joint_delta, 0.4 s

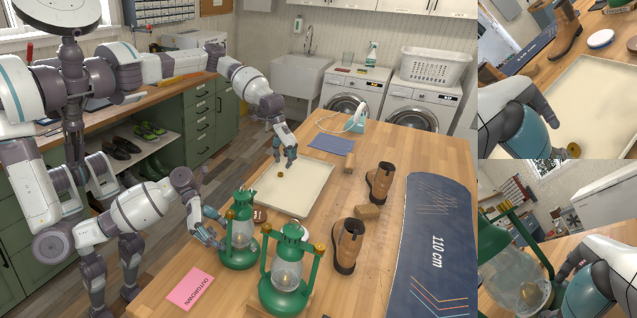R joints 47 8 -59 106 -37 -96 140, 697 99 54, 81 32 -49, 36 -93 0, 32, tips 28 22 153, 26 94 155, 9 54 91. L joints 110 94 -105 108 79 -40 10, 578 587 80, -1 0 -100, -99 13 1, 21, tips 21 -29 154, 22 -87 155, 9 -54 93. Torso joints 509. Base. Camera 1193 -442 772, -56 66 -50, 75 66 4

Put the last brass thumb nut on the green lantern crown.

R498498504492512501500501t493500500i496500500m500500500 L465483482481480553514498t500499500i500501500m500500500 T499
